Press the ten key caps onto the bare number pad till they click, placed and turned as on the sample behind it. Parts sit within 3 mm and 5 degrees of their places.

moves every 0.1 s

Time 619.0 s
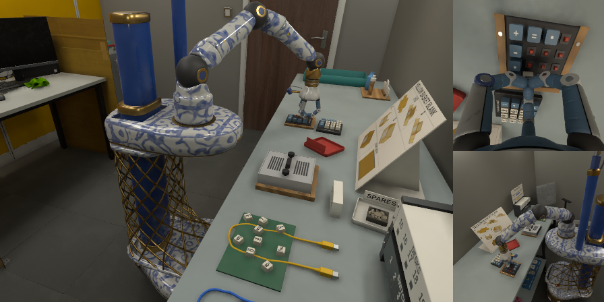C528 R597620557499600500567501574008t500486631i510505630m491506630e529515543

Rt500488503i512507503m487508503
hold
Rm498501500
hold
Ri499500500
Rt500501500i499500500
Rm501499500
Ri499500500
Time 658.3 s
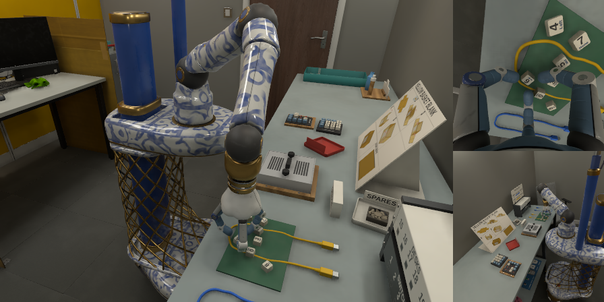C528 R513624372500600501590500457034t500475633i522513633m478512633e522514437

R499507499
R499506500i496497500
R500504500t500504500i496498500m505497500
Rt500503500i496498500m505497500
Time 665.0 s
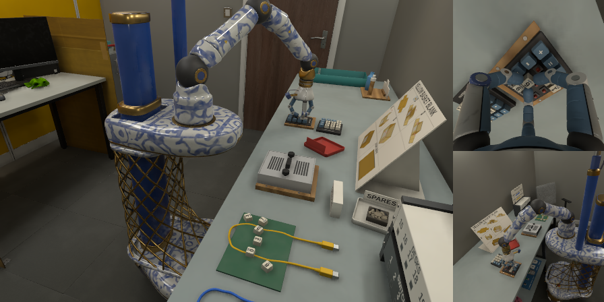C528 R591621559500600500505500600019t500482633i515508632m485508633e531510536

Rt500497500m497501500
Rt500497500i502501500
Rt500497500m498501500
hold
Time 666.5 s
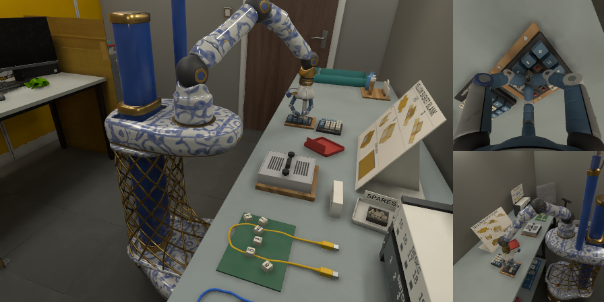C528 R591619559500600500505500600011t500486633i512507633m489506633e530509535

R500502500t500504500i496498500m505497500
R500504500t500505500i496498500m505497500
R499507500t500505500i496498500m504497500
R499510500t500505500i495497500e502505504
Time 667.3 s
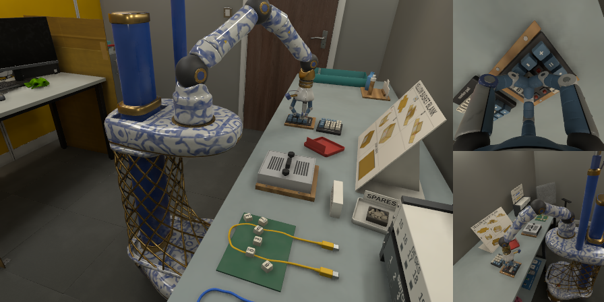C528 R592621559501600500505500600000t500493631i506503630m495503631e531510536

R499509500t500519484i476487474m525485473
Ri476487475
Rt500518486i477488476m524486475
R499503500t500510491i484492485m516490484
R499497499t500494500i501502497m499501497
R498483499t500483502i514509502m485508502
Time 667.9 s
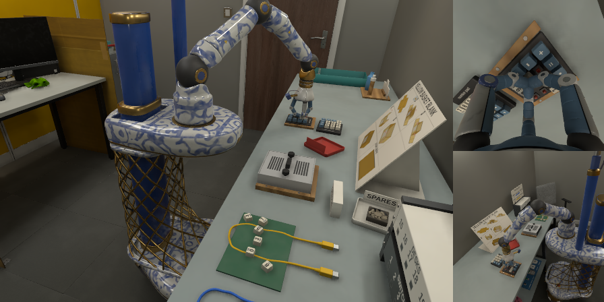C528 R591621559500600500505500600000t500493630i506502630m495503630e530510536

R498468497t500482503i515510502m483510502
R496458489500503500500
R492455479500507500500t500495500
R487461465500511501500i503502501
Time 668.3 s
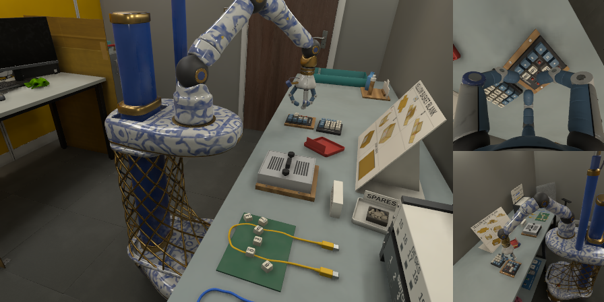C528 R589604554501600500511500599032t500475633i520512632m479512632e524499530

R483470453500515501500e477471478
R479482444500517501500e478474478
R476492439499519501500
R477497437499520501500
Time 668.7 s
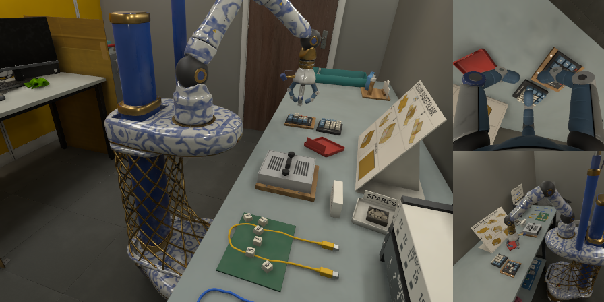C528 R581595530500600501535499594034t500475632i522512633m478513633e514487520

R477499437499520501500
R476500436499520501500
R476500437499520501500
R476500437499520500500
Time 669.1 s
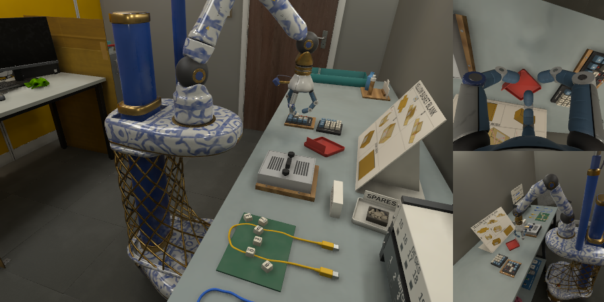C528 R571595503500600501562499579034t500475632i522512633m478513633e508481508

R476501436499520500500e492494483
R476501437499519501500
R477500438499519501500
R477500437499520501500
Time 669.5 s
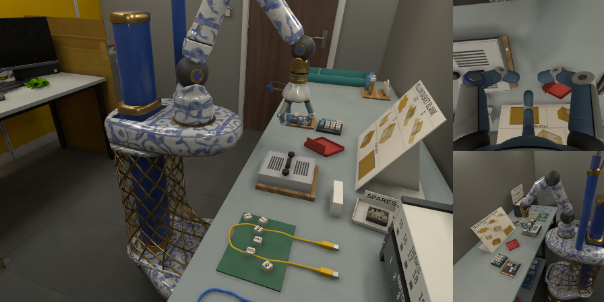C528 R560595475500600501582499557034t500475632i522512633m478513633e506478500

R477500436499520501500
R477500437499520500500
R477501437499520500500e512505484
R476501437499520501500e517508483
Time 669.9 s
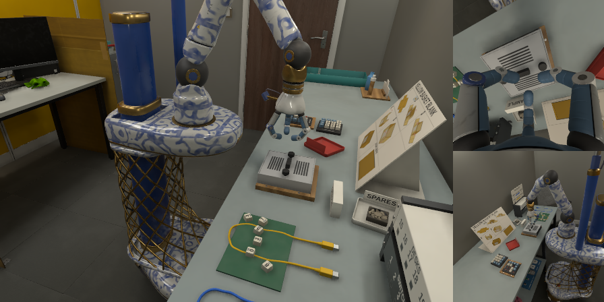C528 R550595447500600501596499529034t500475632i522512633m478513633e509479491

R477500437499520501500e518510478
R477500437499519500500e519512474
R476501437499519500500
R476501437499520501500
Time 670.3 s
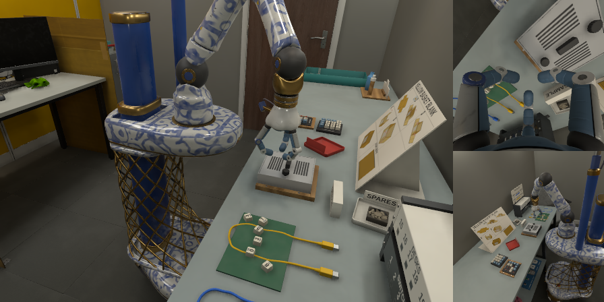C528 R540596419500600501600500500034t500475632i522512633m478513633e517485479

R477501438499520501500
R477505439499519500500
R477510439499519500500e512529457
R477519438499519500500e511536453
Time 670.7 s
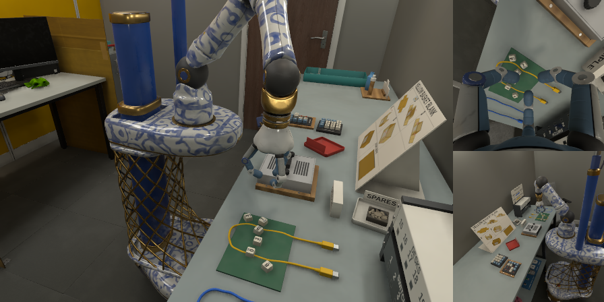C528 R530598391499600502595501470034t500475632i522512633m478513633e524496461

R478528440498519500500e506540450
R480537447498517500500e501541453
R484541457499513499500e498541459
R489538471499509499500
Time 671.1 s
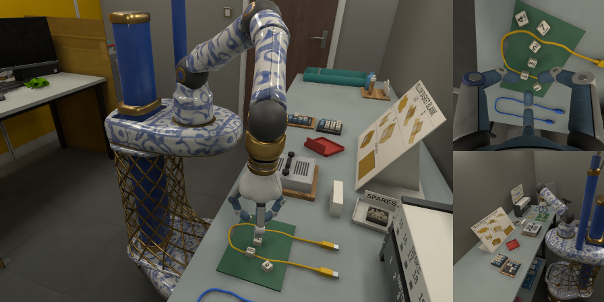C528 R521613368499600502585501447034t500475632i522512633m478513633e525514440

R494531483498506500500
R498521493
R501512498
R501505500
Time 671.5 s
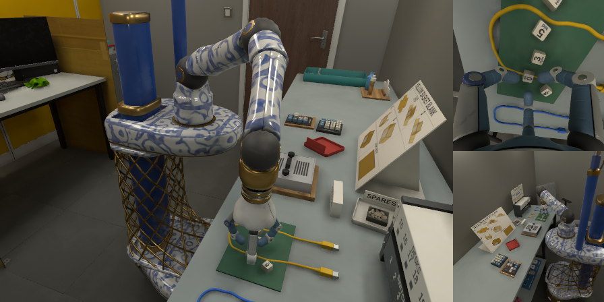C528 R519623363499600500582501442034t500475632i522512633m478513633e525522434

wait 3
R500500500
hold
hold
R500504501t500506500i496497500m504498500
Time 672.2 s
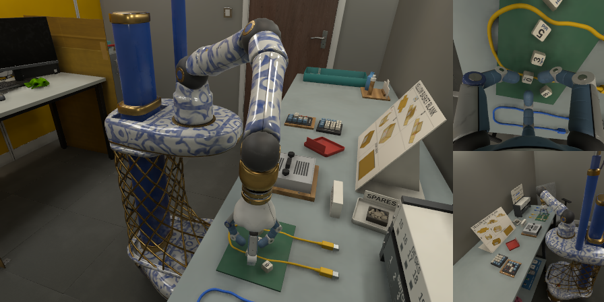C528 R519623363500600500582500442034t500475632i522512633m478513633e525522434

R501508502501500499500
R501507501i495497500m504498500
R500504500t500503500i495498500m504497500
R499502500t500503500i495498500m504497500
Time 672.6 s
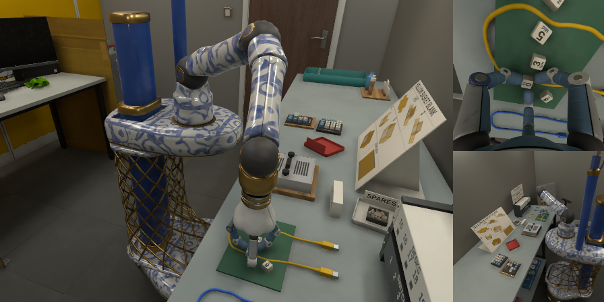C528 R520626363500600501582500442023t500481632i517510633m482510633e524523433

Ri495498500m504497500
Rt500503500i495497500m504498500
Rt500500499i498499499m502499499
Rt500501498i496498496m504498497
hold
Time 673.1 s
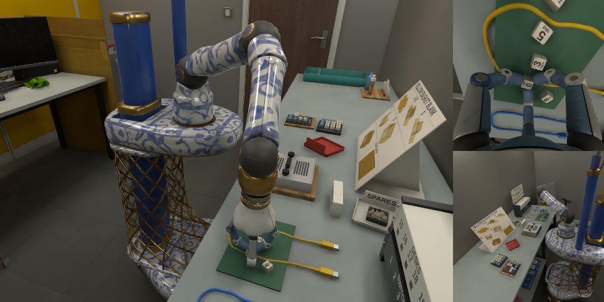C528 R520626363500600501582500442018t500483632i514508633m484508633e524523433

hold
Rt500501500i498499499m503499498
R500499500
R500495500
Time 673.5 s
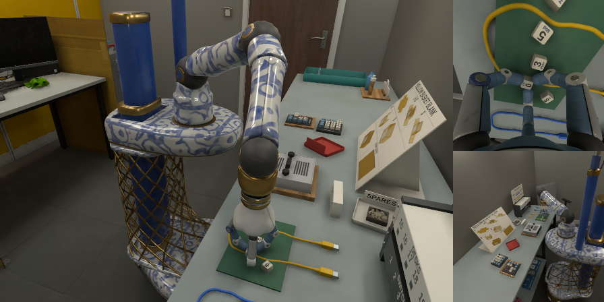C528 R520626363500600501582500442018t500482632i514508632m485508633e524523433

R500488500
R501478502t500501499
R502468504
R505458514e503474521
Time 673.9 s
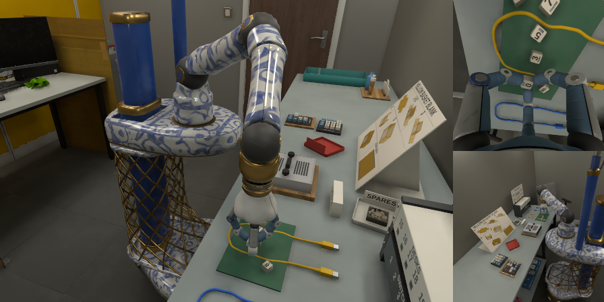C528 R520617364501600501582500442018t500482632i514508632m485508632e524517436

R508453525
R513457539
R516466549t500502499i497499498
R519477557m503498498e503467551
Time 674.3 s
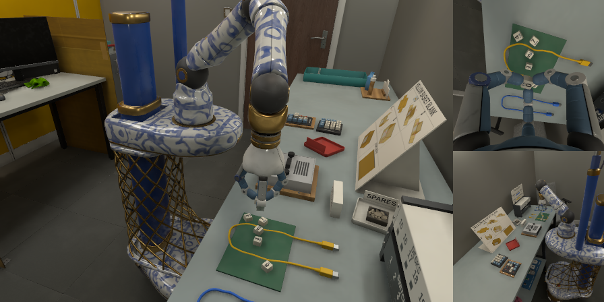C528 R525599380501600500582499442018t500482632i514508632m485508632e525501454

R520487562501499501500e501472552
R520495563e497475549
R520498563i497499499e493478546
R520499563e490481544
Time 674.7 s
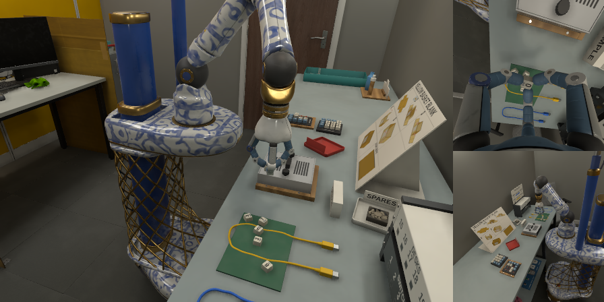C528 R533595408500600500582500443018t500482632i514508632m484508632e523489476

R520500563e487483543
R520500562501499500500e484486540
R520500562e482487537
R520500562
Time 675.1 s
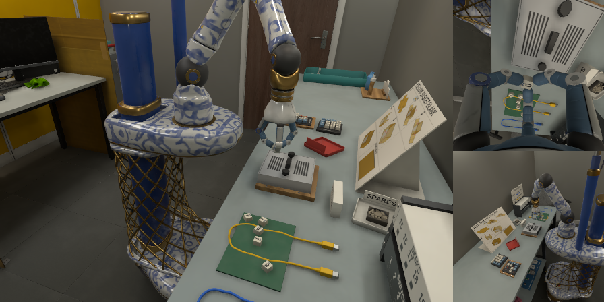C528 R542595435501600500583500444018t500482632i514508632m484508632e515482494

R520500562500499501500
R520500562
R520499562
R520499562e486499525
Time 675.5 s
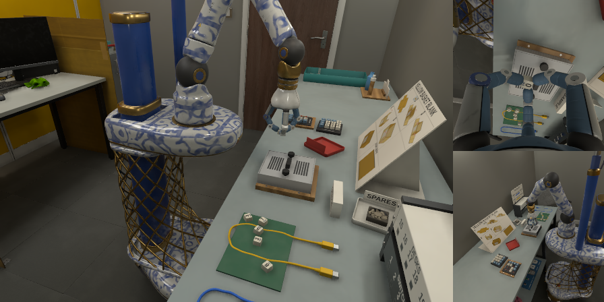C528 R549595460500600499583500444018t500482632i514508632m484508632e506479506

R520500562501499499500e490501526
R520500562e492503525
R520499562e494505525
R521499562e497508526
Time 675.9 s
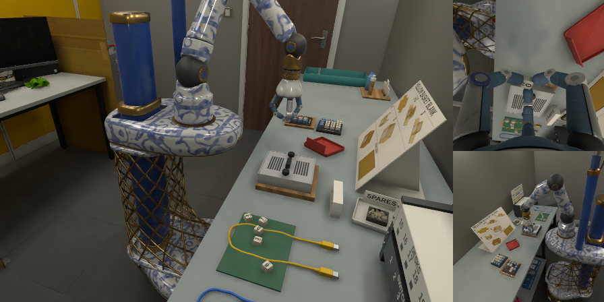C528 R559595491500600499584499445018t500482632i514508632m484508632e502481518

R521500562501499500500e499510527
R520500562e500512527
R520500562e501514528
R521500562e503516528
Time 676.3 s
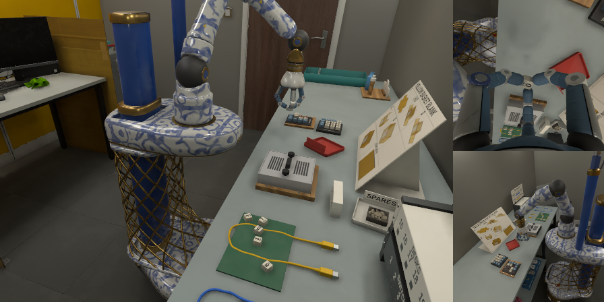C528 R567595518500600499584500446018t500482632i514508632m484508632e502486531

R522501562501499500500e505518527
R521503562e507521527
R521505562502499499500e508524527
R521513563502499499500
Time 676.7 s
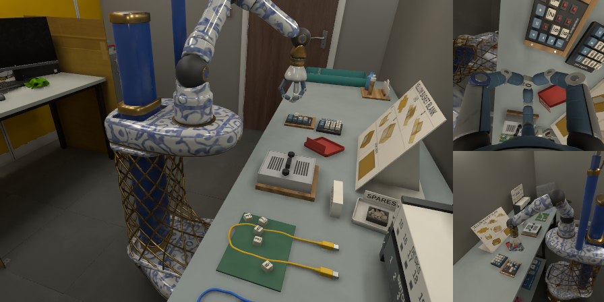C528 R576596546500600499584500447018t500482632i514508632m484508632e504496544

R520521560
R518531552501499500500
R515537543
R512536529
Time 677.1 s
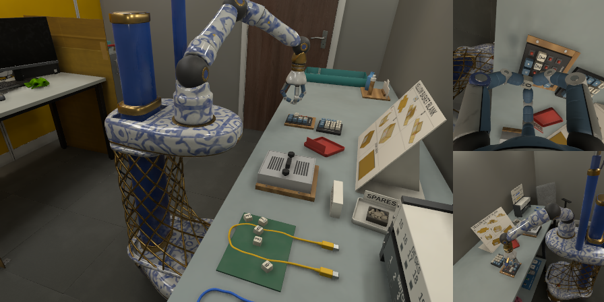C528 R583608569499600499585500447018t500482632i514508632m484508632e511511555

R507531517e510525511
R504521507
R502512502
R501506499t500501499i498499499
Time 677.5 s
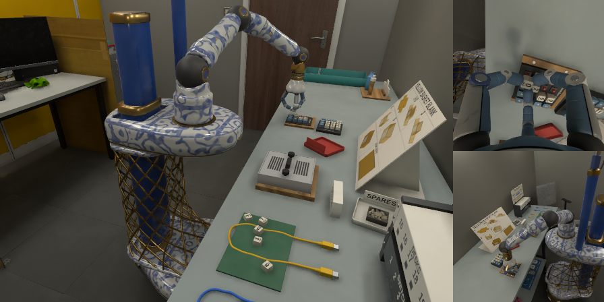C528 R585618574500600500585500447018t500482632i514508632m484508632e514519558

Rt500501500i499499500
hold
R500500500
Rt500501499i498499499m503499498
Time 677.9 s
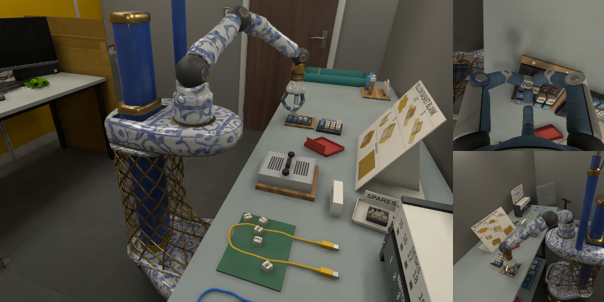C528 R585618574500600500585500447019t500482632i515508633m485508632e514519558

hold
hold
R500503500500499500500
R500506500
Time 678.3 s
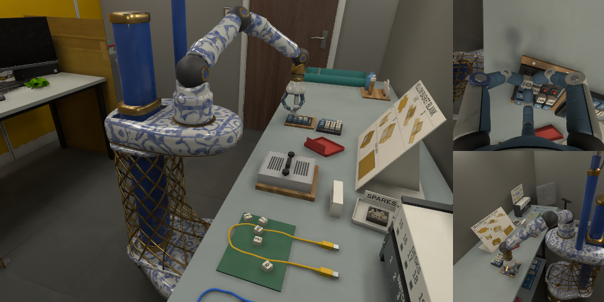C528 R585619574500600500585500448019t500482632i515508633m485508632e514519558

R500506500
R500503500
R500501499
hold
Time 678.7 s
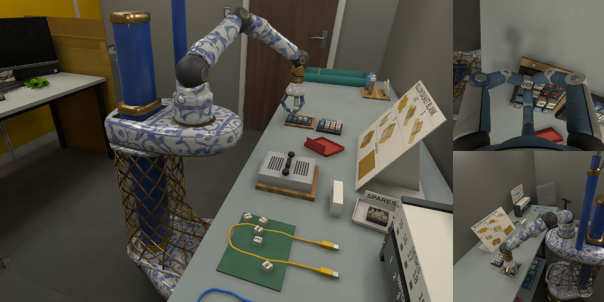C528 R585621574500600500586500448019t500482632i515508633m485508632e515520558

R500500500
hold
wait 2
R499500499500501500500i499500499m501499499
R499500499500502500500t500501500i499500500m501500500
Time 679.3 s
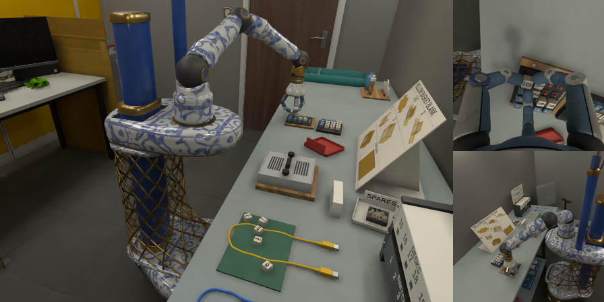C528 R585621574500600500585500448019t500482632i515508633m485508632e515520558

R500500500500502500500t500499500i501501500m499501500
R500500500t500498500i502501500m498501500
Rt500497500i502501500m497501500
Ri502501500m498501500
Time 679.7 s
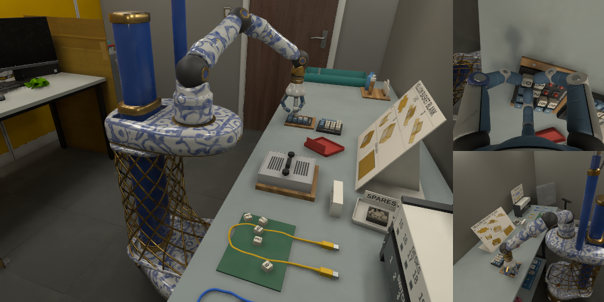C528 R585621574500600500584500446022t500480632i517509633m484509632e515520558

Rm498501500
hold
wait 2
R499496499t500505501i494498500m504499501
R499494499
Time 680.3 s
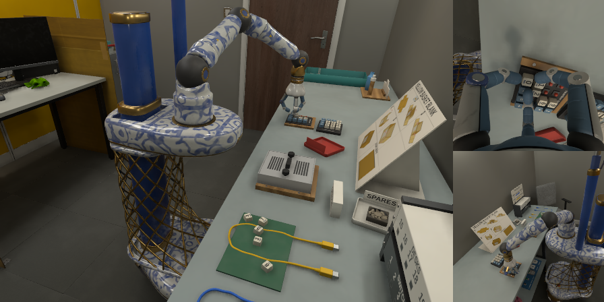C528 R585620574500600500584500446024t500480632i517509633m482509632e515520558

R499495499t500505500i494498499
Rt500505500i495497499m505498500
Rt500504500i495497500m505497500
R500501500t500504500i496497500
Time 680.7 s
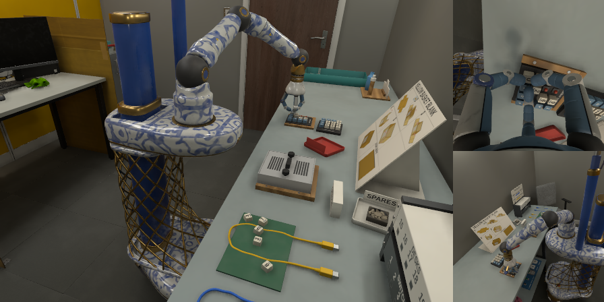C528 R584619574500600500584500446011t500487633i510506633m488507633e514519558

R500502500t500505500i495497500m505497500
R500503500t500505500i495497500m505497500
R500502500t500505500m505497500
R500501500t500505500m505497500
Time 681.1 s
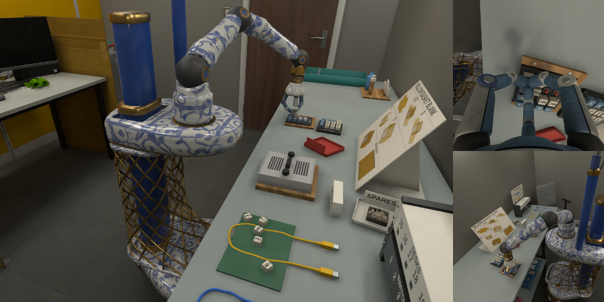C528 R584620574500600500584500446000t500491633i506504634m492504634e514519558

R500501500500503500500t500503498i496498497m503498497
R500501500500505500500t500507495i490494493m509495493
R500502500500504500500t500515488i481489482m519489482
Rt500521481i474484470m526485471
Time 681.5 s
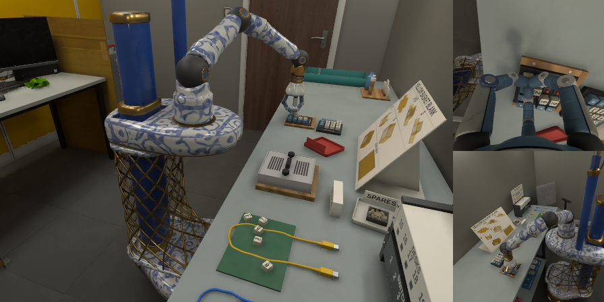C528 R584621574500600500581500442000t500493633i505503633m494503633e514520558

R500505500t500521481i474484469m526486471
R500509500
R499509500t500520482i474485470m525486472
R499510500i474485471
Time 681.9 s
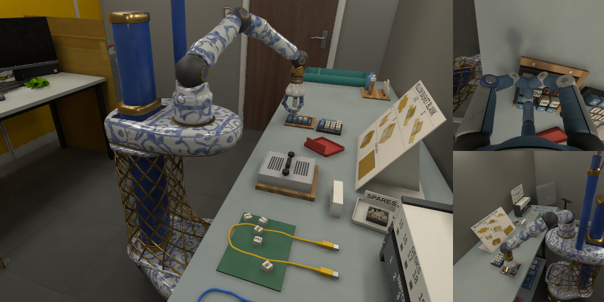C528 R584621574501600500581500442000t500494632i505503632m494503632e515520558

hold
hold
R499505500t500516485i477487475m522488476
R499498500t500503494i491495489m509495489
R499484499t500487500i510505499m491506499
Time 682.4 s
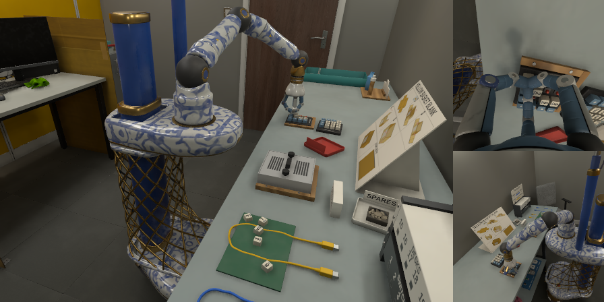C528 R584620574500600500581500442000t500493631i505503631m494502631e514520558

R499469497t500481502i517510501m484510501
R497458489e489477492
R495455478t500490501e486472488
R491461465t500497500e486468483
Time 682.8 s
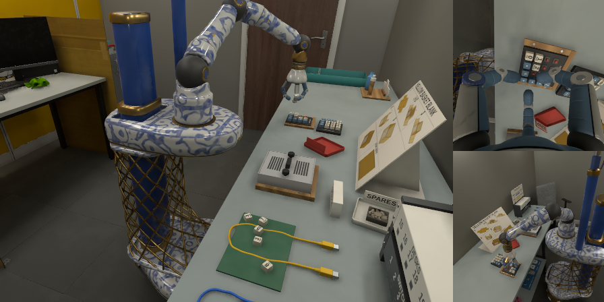C528 R583604569500600500581500442031t500476633i520512633m480512632e509509554

R488470454e487467479
R486481445e489470477
R484491439e491474476
R483497438e494477476
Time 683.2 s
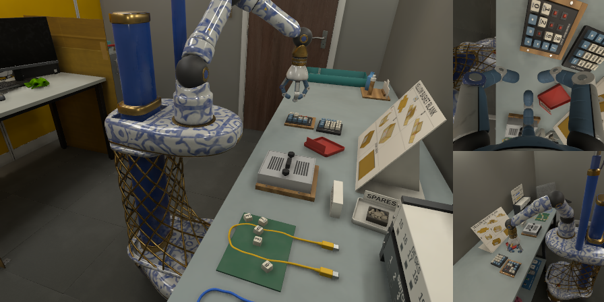C528 R576595542500600501581500442034t500475633i522512633m478512633e505496544

R483499438e497480475
R483500437e499483474
R483500437e500485474
R483500437499499500500e502486474
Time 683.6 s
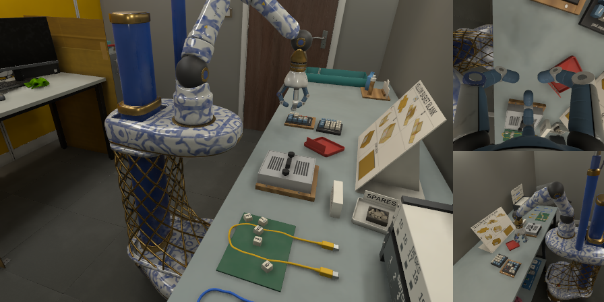C528 R569595515500600501581500442034t500475633i522512633m478512633e504487532

R484500437
R484500437
R483501438
R483500438
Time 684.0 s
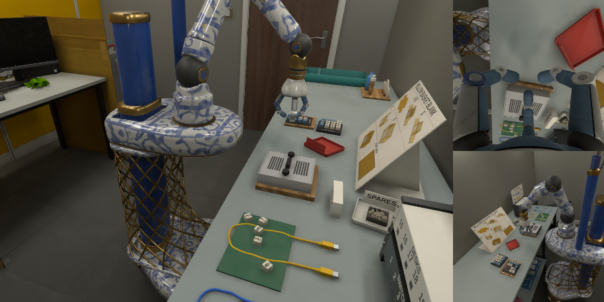C528 R562595488500600501582500443034t500475633i522512633m478512633e506482519

R484500437e511499478
R484500437
R483500438
R483500437
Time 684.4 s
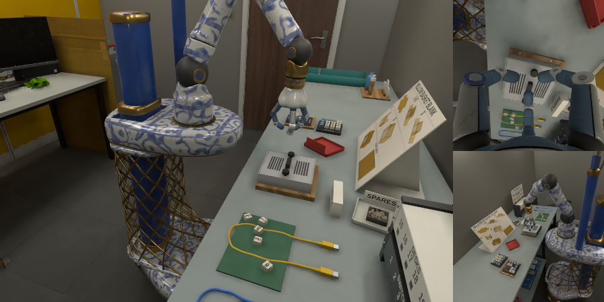C528 R555595460500600501582500443034t500475633i522512633m478512633e511481507

R484501437
R484501438e522509473
R484500438e522512471
R484500438e519513467
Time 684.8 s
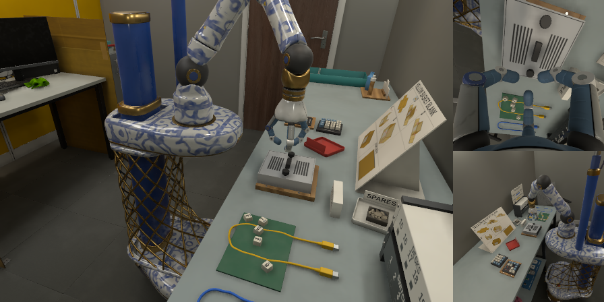C528 R548595432500600501582501443034t500475633i522513633m478512633e520485494

R483500438
R483501439
R483501439499499500500
R484500439e511520458
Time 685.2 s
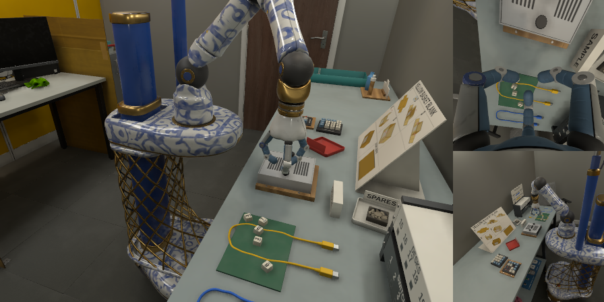C528 R541596405500600501582501443034t500475633i522513633m478512633e526492476

R484501438e509523456
R484505439e504526453
R484511439e500530451
R484520439e496536449
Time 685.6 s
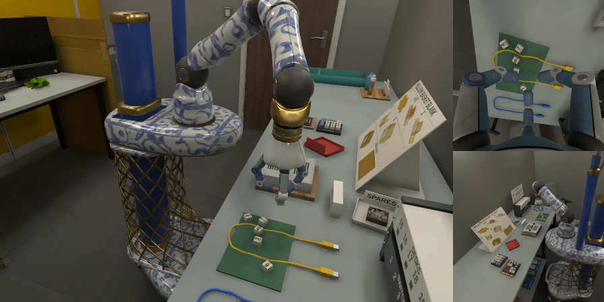C528 R534599377500600501582501443034t500475633i522513633m478512633e529504455

R485528441e493542449
R486536448
R489541458
R493538472499500499500
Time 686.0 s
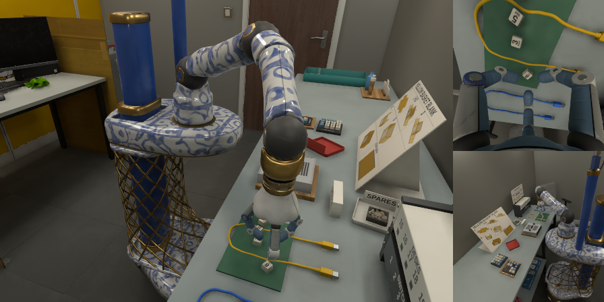C528 R528615356499600502582501443034t500475633i522513633m478512633e525524434

R497531483
R500520492
R501512498
hold
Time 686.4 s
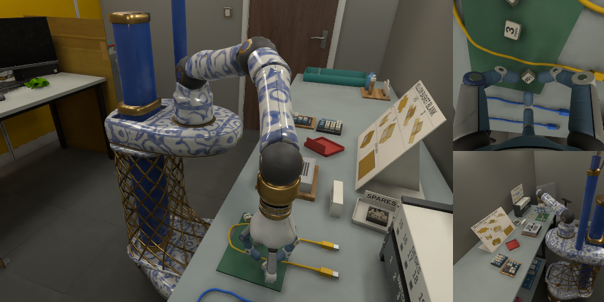C528 R527623353500600501582500443034t500475633i522513633m478512633e523532428

R501502501
hold
R500500500
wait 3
R500503500t500506500i495497500m504498500
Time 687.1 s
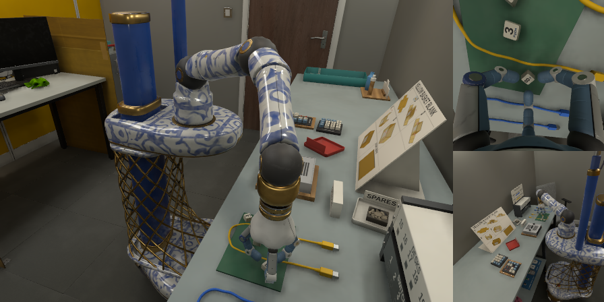C528 R528624353500600501582500443034t500475633i522513633m478512633e523532428

R499506500500500501500
R499506500m504498500
R500504500t500504500i495497500m504497500
Rt500503500i495497500m504497500
